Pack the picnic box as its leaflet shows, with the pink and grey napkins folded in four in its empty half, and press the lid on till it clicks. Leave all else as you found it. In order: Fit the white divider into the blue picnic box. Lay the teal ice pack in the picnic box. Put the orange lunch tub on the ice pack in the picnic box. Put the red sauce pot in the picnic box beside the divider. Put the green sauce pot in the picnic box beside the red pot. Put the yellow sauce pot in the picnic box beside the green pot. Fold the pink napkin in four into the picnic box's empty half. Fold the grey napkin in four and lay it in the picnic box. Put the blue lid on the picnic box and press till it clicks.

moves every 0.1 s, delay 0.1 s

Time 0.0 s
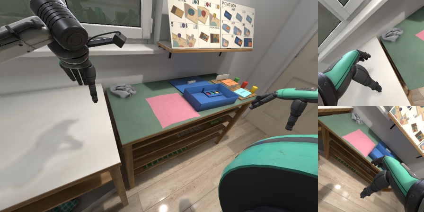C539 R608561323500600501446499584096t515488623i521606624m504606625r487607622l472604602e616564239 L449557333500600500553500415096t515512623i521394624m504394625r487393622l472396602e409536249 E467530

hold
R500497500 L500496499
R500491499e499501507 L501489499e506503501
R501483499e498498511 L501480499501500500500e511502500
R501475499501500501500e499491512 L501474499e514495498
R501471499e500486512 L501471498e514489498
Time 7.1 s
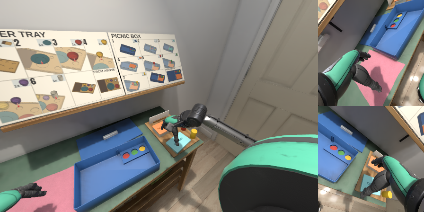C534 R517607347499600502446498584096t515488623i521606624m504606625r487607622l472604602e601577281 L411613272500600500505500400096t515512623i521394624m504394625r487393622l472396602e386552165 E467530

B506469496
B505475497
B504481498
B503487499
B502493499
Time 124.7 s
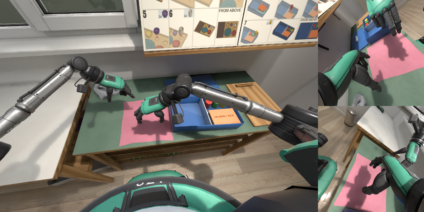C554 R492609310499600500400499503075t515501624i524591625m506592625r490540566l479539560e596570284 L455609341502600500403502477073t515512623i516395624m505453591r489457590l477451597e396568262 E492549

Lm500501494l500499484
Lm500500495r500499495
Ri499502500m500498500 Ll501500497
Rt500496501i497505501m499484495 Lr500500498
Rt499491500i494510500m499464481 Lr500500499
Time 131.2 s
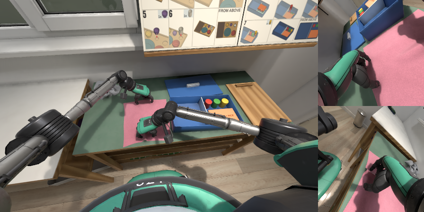C554 R486638303499600500400499491028t515514624i516571625m506544568r490540560l479539554e588580281 L480638358501600500401501484049t514497624i515410625m506456574r490460566l478461559e429573280 E492549

Rt501516498i500494499m500500497r500501498l500501498 Lt500494500i500506500
Rt501515498i500495499m500500497 Lt500495500
R498502499t501514498i500494499m500501498r500501499 L499502500i500504500
Rl500501499 Lt500495500i500505500
Rt501511498i501495500r500501499
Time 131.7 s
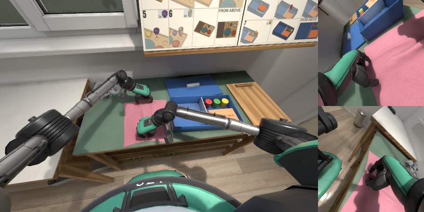C554 R486638303499600500400499491008t516529623i517561623m506544563r490541557l479540552e588580281 L480638358501600500401501484041t515492624i515416625m506456574r490460566l478461559e429573280 E492549

Rt500508498i500495499r499501499l500501499 Lt500495500
Rt500508498i500495499r499501499 Li500505500
Ri500495499
Rt500504499r500501500 Lt501495500i501505500
Rt501505499i501495499 Li501505500
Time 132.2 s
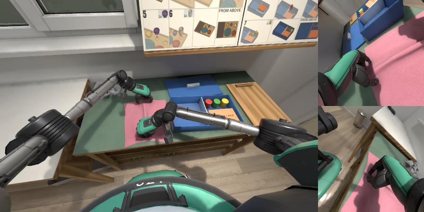C554 R486638303499600500400499491000t516540621i517555623m506545563r490543556l478542551e588580280 L480637358501600500401501484036t515489624i514419625m506456574r490460566l478461559e429573280 E492549

Rt501506499 Lt500495500
Ri501494498 Li500505500
Rt500507498i501493498 Lt500495500i500505500
Li500505500
Lt500495500i500505500
Rt500507498 Li500506500
Lt500495500
Rt500508498 Li500507500
Ri501492497 Lt500496500
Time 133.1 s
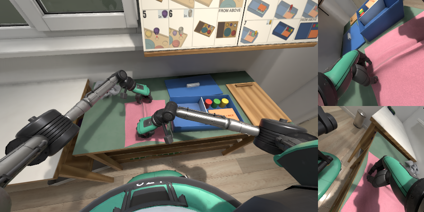C554 R485638303499600500400499491000t516540622i517555623m506545563r490543556l478542551e588580280 L480637358502600500401502484028t515483624i514423626m506456574r490460566l478461559e429573280 E492549

Lt500495500i501508499
Ri501491497 Lt500496500i501509499
Rt501508497 Lt500496500
Lt500496500i500505500
Rt501509497 Lt500496500i500504500
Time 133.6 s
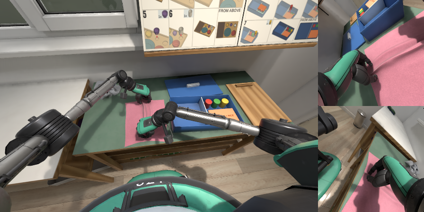C554 R486638303499600500400499491000t516541623i516555624m506545563r490543556l478542551e588580280 L480637358501600500401501484020t515479625i515432625m506456574r490460566l478461559e429573280 E492549

Lt500495500i500504500
Lt500494500i500505500
Lt500493500i500506500
Ri502491497 Lt500498499i501506500
Li501506500
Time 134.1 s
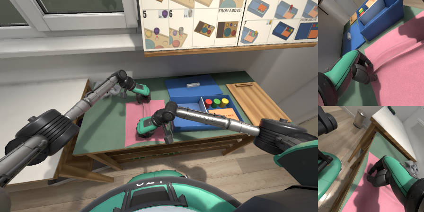C554 R486638303499600500400499491000t516541623i516555624m506545563r490543556l478542551e588580281 L480637358501600500401501484015t515477625i515438626m506456574r490460566l478461559e429573280 E492549

Li501506500
Li501506500
Li501507499
Ri501490497 Li501508499
Li501506499
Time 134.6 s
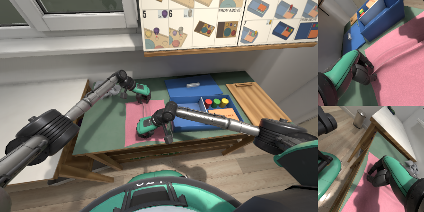C554 R485638303499600500400499491000t516541623i517555624m506545563r490543556l478542551e588580280 L480637358502600501401502484011t515476624i516443627m506456574r490460566l478461559e429573280 E492549

Ri501490496 Lt500493499i501509497m500500499
Rt500511496 Lt500487498i502514495m500500497r500500497l501500498
Lt501484496i503517493
Lt501487497m500500497r500500497l501500497
Lm500500497r500500497
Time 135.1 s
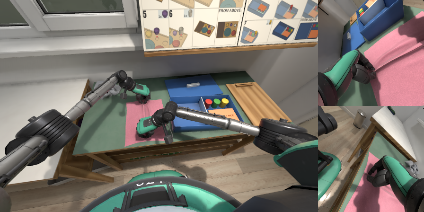C554 R486638303499600500400499491000t516540623i516554624m506545563r490543556l478542551e588580280 L480638358501600500401501484000t515469623i519455623m506456571r490460563l479461557e429573280 E492549

Lt501489497m500500497l501500498
Li500509496m500500497r500500497l500500498
Lt501489497m500500497l500500498
Li501510496m500500497r500499497l500500498
Lt501488497m500500497l500499498
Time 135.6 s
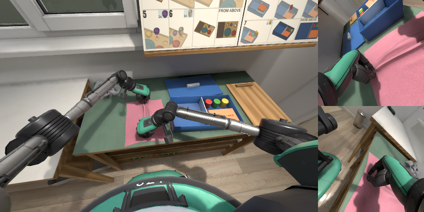C554 R485638303499600500400499491000t516540623i516554624m506545563r490543556l478542551e588580280 L480638357501600500401501484000t515469623i518455623m506456566r490460560l479460554e429573280 E492549

Lt501487497m500500497r500499498
Lt501485496i502511494m500499498r500499498l500499498
Ll500499499
Lt501485496r500499499l500499499
Lr499499499
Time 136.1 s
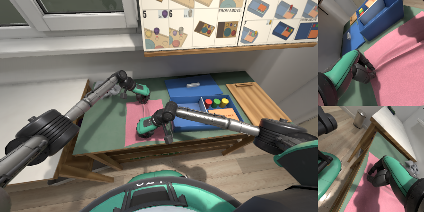C554 R486638303499600500400499491000t516540623i516554624m506545563r490543556l478542551e588580280 L480638358501600500401501484000t515468624i518454624m506455563r490458556l478459551e429573280 E492549

Lr499498499
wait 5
R500494501t501515494i502486494 L501494500t502482494i503517491
R500486501t502516494i503485494 L501486500t502480494i503518491
R500481501 L500481501
R500480499 L500480500
R500480500i502484493 L500480500
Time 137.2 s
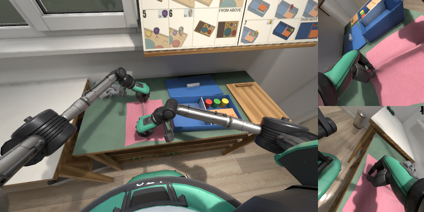C554 R486633303499600500400499490000t516541623i518554624m506545563r490543556l478542551e589579281 L480633357501600500401501484000t515467624i517454624m506455563r490457556l478458551e427572279 E492549

R500481500 L500480500e491493501
R500481500 L500481500
R500482500 L500483500
R500488500t500516493 L500489500
hold
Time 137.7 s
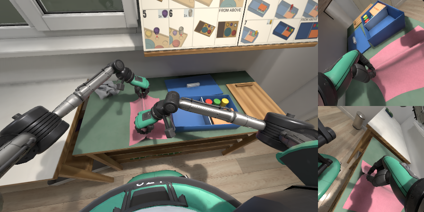C554 R486623303499600500400499491000t517541623i519554624m506545563r490543556l478542551e590576283 L480623357501600500401501484000t515467624i517454624m506455563r490457556l478458551e423569280 E492549

L500499500
hold
hold
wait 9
R489488499 L488489498500499500500
R478477498500499501500 L475479497
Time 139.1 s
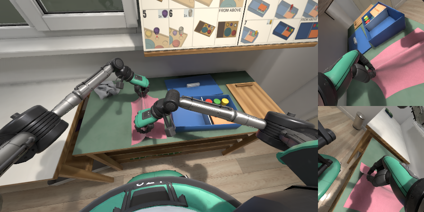C554 R486622303499600500400499490000t516541623i519554624m506545563r490543556l478542551e590576283 L480622357501600500401501484000t515467624i517454624m506455563r490457556l478458551e423569280 E492549

R471474496 L468476496
R470479496 L468480496500499499500
R469482496 L468482497
R469483497 L469483497
R469483497 L469483496
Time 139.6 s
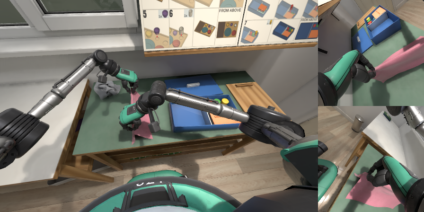C554 R472611301498600500401498490000t517541623i519554624m506545563r490543556l478542551e577577290 L465611356502600501402502482000t515467624i517454624m506455563r490457556l478458551e412567276 E492549

R471484497 L470484497
R481487499e482494509 L478486498
R494492501 L489490500
R512501503 L508499503
R525511504 L523510505e512500508
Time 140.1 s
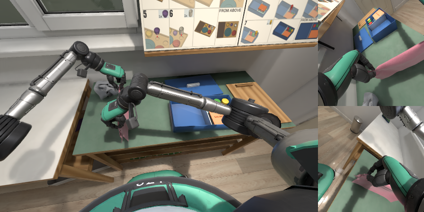C554 R460604301498600500401498490000t517541623i519555625m506545563r490543556l478542551e566575295 L453604355502600501402502482000t515467624i517454624m506455563r490457556l478458551e406564274 E492549

R530520505 L530519505e516503509
R529525504 L530524504
R528527503 L529527503
R527525504 L528526504
R527524504 L527525504
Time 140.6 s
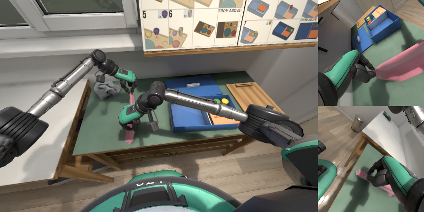C554 R474615303498600500401498490000t517541623i519554625m506545563r490543556l478542551e579577289 L466614357502600500402502483000t515467624i517454624m506455563r490457556l478458551e414567277 E492549

R527524503 L527524503
R526524503 L526523503
R525523503 L525523503
R522520503 L522521503
R518517502 L519517502
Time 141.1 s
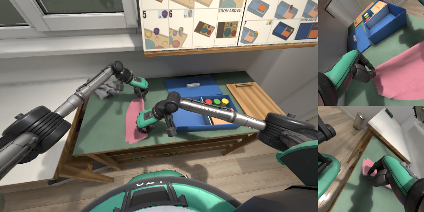C554 R488627305498600500401498490000t517541623i519554625m506545563r490543556l478542551e591576282 L480627359502600500402502482000t515467624i517454624m506455563r490457556l478458551e426570281 E492549

R516516502 L517515502
R514515502 L515514502
R509509501 L509508501
hold
L500500500
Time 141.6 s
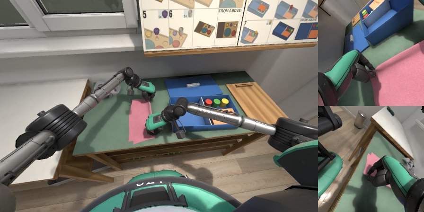C554 R496635306498600500401498490000t517541623i519554625m506545563r490543556l478542551e596576278 L488635360502600500402502482000t515467624i517454624m506455563r490457556l478458551e435571282 E492549

hold
hold
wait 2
Lt502483494i503515493r500500501
Lt501494498i500499499m500501505r500502503l501502502
Lt501506500i498479502m500499507r500503508l500501504
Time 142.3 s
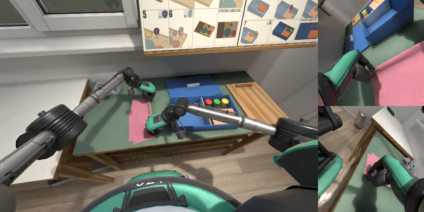C554 R496635306498600500401498490000t517541623i519554625m506545563r490543556l478542551e596576278 L488635360502600500402502482000t515467624i517454624m506455563r490457556l478458551e435571282 E492549

Lt501511500i498476501m500501510r500502505l500502505
Lt500513501i498477501
Lt500507501i499490500r500500502l501500502
Ll501500502
Lr500500502
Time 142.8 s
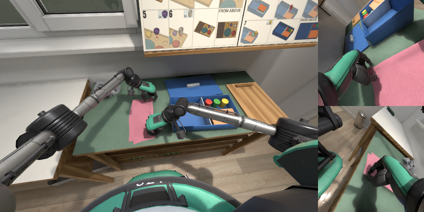C554 R496635306498600500401498490000t517541623i519554625m506545563r490543556l478542551e596576278 L488635360502600500402502482021t515478625i515428625m506457574r490460563l478461557e435571282 E492549

Lr500500502l500500502
Lr500500502l500500502
L500492500
L502479500
L500471498499498500500
L496473493498494499500
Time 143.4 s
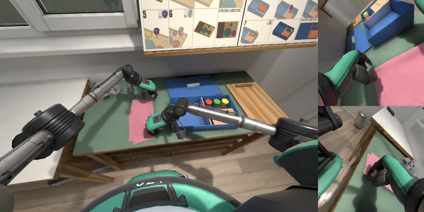C554 R496635306498600500401498490000t517541623i519554625m506545563r490543556l478542551e596576278 L489629360502600501402502482021t515478625i515428625m506457574r490460566l478461559e433570282 E492549

L489480487496489498500e468503489
R500500500 L484487483495485498500
L481491480494483497500
L480493479494482497500
L480493479494482497500
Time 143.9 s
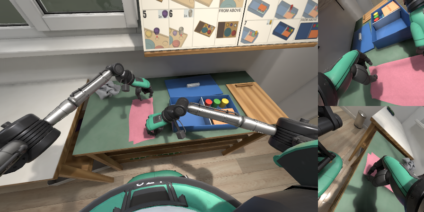C554 R496635306498600500401498490000t517541623i519554625m506545563r490543556l478542551e596576278 L482621352506600494409503459021t515478625i515428625m506457574r490460566l478461559e417572276 E492549

L480492480494482497500
L480492480494482497500
L480493479494482497500
L480493479494482496500
L480493479493482496500
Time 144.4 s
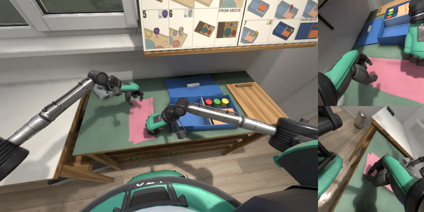C554 R496635306498600500401498490000t517541623i519554625m506545563r490543556l478542551e596576278 L471617341515598487428502431021t515478625i515428625m506457574r490460566l478461559e402574262 E492549

L484494484495486498500
L492497492497493499500
hold
L501501500
hold
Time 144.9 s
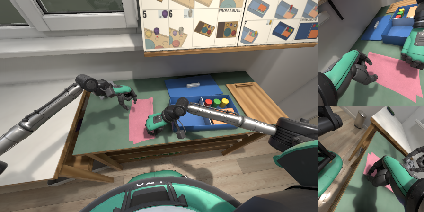C554 R496635306498600500401498490000t517541623i519554625m506545563r490543556l478542551e596576278 L466615335521597484440500420021t515478625i515428625m506457574r490460566l478461559e394573254 E492549

hold
hold
L499499500
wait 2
L500500499
hold
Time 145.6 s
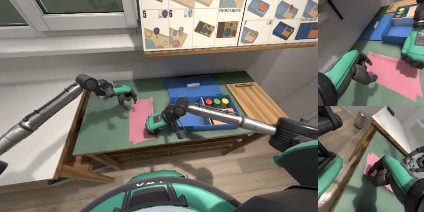C554 R496635306498600500401498490000t517541623i519554625m506545563r490543556l478542551e596576278 L466615335521597484440500420021t515478625i515428625m506457574r490460566l478461559e394573254 E492549

R500498500500501500500 L500500499500499500500t500501500i500499500
R500488502500508500500 L500500497499495498500
R500477504500515500500 L500500493499490496500
R499472504500518500500 L499500491499488495500
R499472504500519500500 L499499491498487495500
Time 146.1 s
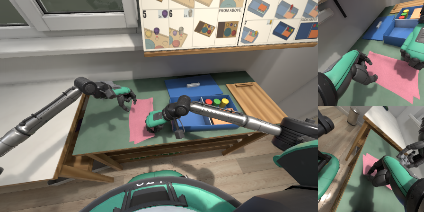C554 R496629307498600500400498504000t517541623i519555625m506545563r490543556l478542551e598575277 L466615333526595485448501415022t515479625i515427625m506457574r490460566l478461559e393573251 E492549

R499472506500519500500 L500499492498487495500
R500473507500519499500 L500500492498487495500
R500474508500519500500 L500501492498487495500
R500475510499519501500 L500501491498487496500
R500477511498518501500 L500500491499488495500
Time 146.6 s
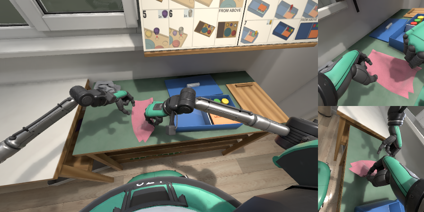C554 R495615311497600500407497538000t516541623i519555625m506545563r490543556l478542551e599574277 L467615329538592489470501405022t515479625i515427625m506457574r490460566l478461559e390574243 E492549

R500479512497518502500 L500500491499488495500
R500480514497518503500 L500500491498487495500
R501481515497518503500 L500500491498487495500
R501482515497518503500e495499507 L500500491498487495500
R501482515496518503500 L500501491498488496500
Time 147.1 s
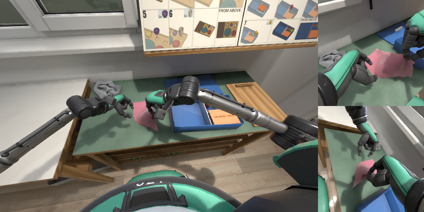C554 R495604318492600496425496566000t516541623i519555625m506545563r490543556l478542551e597574278 L467615325548588497492500400022t515479625i515427625m506457574r490460566l478461559e389576236 E492549

R501482516496518503500 L500501491498488496500
R501482517497518503500 L500500491498487495500
R501484516497518503500 L500500491498487495500e501503487
R502486516497518503500 L501500491498488495500
R503490516498519503500 L501500491498488495500
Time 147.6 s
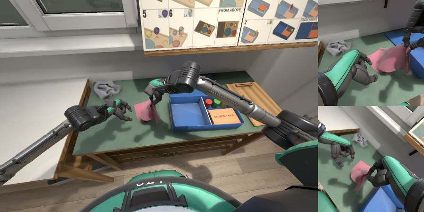C554 R496595326484599493451498587000t516541623i519555625m506545563r490543556l478542551e593574282 L467615320555583506516496401022t515479625i515427625m506457574r490460566l478461559e389578228 E492549

R503493516499519504500 L501501491498487495500
R503494515499518504500 L500500491499487495500
R503495513499517503500 L500500491499488496500
R502497509500511502500 L500500494499492498500
L501500498
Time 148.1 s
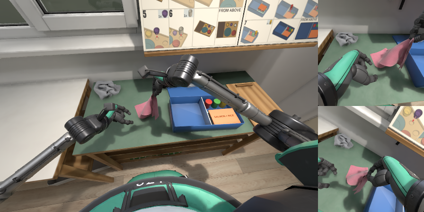C554 R497591334476597497482498598000t516542623i519554625m506545563r490543556l478542551e589576284 L467615316560579516537491407022t515479625i515427625m506457574r490460566l478461559e392581221 E492549

hold
hold
hold
R500499499
hold
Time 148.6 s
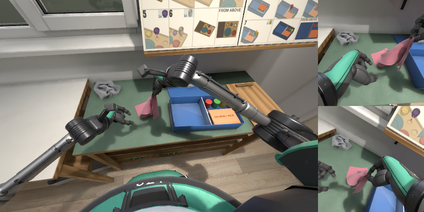C554 R497591334476597498483498598000t516542623i519554625m506545563r490543556l478542551e588577284 L467615316559579517538491408022t515479625i515427625m506457574r490460566l478461559e392582220 E492549

hold
hold
hold
hold
hold
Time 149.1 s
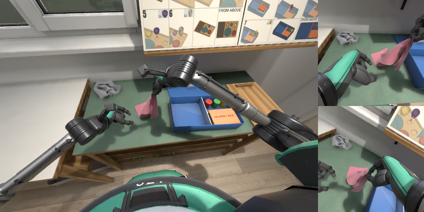C554 R497591334476597498483498598000t516542622i519554625m506545563r490543556l478542551e588577284 L467615316559579517537491408022t515479625i515427625m506457574r490460566l478461559e392582220 E492549

L522499503501495497500
L543499506502490495500
L549498509502489496500
L541498511502492497500e542526513
L530499512e529515515
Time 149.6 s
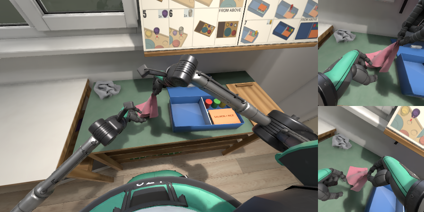C554 R497591334476597498483498598000t515542622i519554625m506545563r490543556l478542551e588577284 L483614319561575526548491413022t515479625i515427625m506457574r490460566l478461560e406594222 E492549

L522501512e521509515
L518501512e518507514
L517502511e517506513
L511501507e511503508
Le504501503
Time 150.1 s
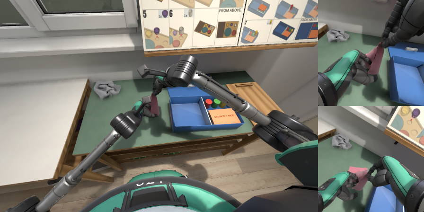C554 R497591334476597498483498598000t515542622i519554624m506545563r490543556l478542551e588577284 L494615326561574527549491413022t515479625i515427625m506457574r490460566l478461560e419599230 E492549

L500499500
hold
hold
hold
hold
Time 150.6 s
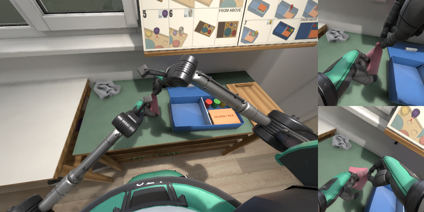C554 R497591334476597498483498598000t515542622i519554624m506545563r490543556l478542551e588577284 L494615326561574527549491413022t515479625i515427625m506457574r490460566l478461559e420599231 E492549

hold
hold
hold
hold
hold
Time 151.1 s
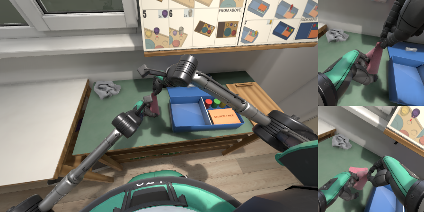C554 R497591334476597498483498598000t515542622i519554624m506545563r490543556l478542551e588577284 L494615326561574527549491413022t515479625i515427625m506457574r490460566l478461560e420599231 E492549

L501497502
L501495504t500496500i500503500
Lt500493500i500505500
Li500505500
Lt500494500i500505500
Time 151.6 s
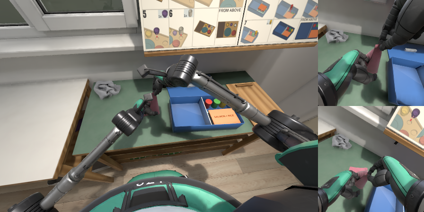C554 R497591334476597498483498598000t515542622i519554625m506545563r490543556l478542551e588577284 L495614327561574527549491413016t515474625i515430625m506457574r490460566l478461560e420599232 E492549

Lt500495500i500505500
Lt500495500i500505500
Lt500494500i500505500
Lt499494500i500506500
Lt499494500i500506500
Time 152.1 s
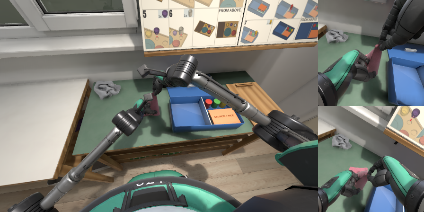C554 R497591334476597498483498598000t515542622i519554625m506545563r490543556l478542551e588577284 L495614327561574527549491413004t515466625i515437626m506457574r490460566l478461560e420599232 E492549

Lt500494500i501506500
Lt501494500i501506500
Lt501493500i501506500
Lt500494499i501506499
Lt500493499i501508498
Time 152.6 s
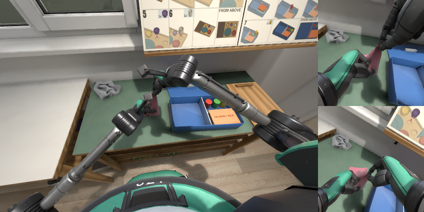C554 R497591334476597498483498598000t515542622i519554625m506545563r490543556l478542551e588577284 L495614327561574527549491413000t515459626i516444627m506457574r490460566l478461560e420599232 E492549

Lt500494498i500505498
Lt501488496i502513496m500500499r500500499l501500499
Lt502480493i504521492m500500497r500500497l501500497
Lt502476491i504525490
Lm500500497r500500497l501500497
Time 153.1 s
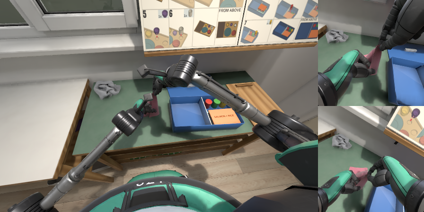C554 R497591334476597498483498598000t515542622i519554625m506545563r490543556l478542551e588577284 L495614327561574527549491413000t515459626i516445626m506457572r490460564l479461558e420599232 E492549

Lm500500497r500500497l501500498
Lm500500497l501500498
Lm500500497r500500497l500500498
Lm500500497l500500498
Lm500500497r500499497l500500498
Lm500500497l500499498
Lr500499498
Lm500499498r500499498l500499499
